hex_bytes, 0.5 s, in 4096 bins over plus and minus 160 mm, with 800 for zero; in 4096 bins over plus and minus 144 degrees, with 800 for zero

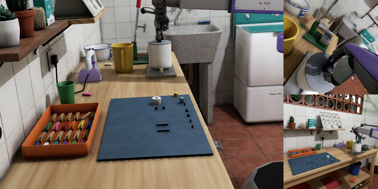R 75 321 1902, 0 100 -1, 9 1 100, 29, tips 14 23 122, 24 67 123, 6 67 123, -8 28 66, -17 31 57. Base. Camera 513, -2 32 95, 100 6 0

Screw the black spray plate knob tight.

81B7E37FD8037FE47EA4980D80D8008008288008008277FE80180D8557FC806859800800800
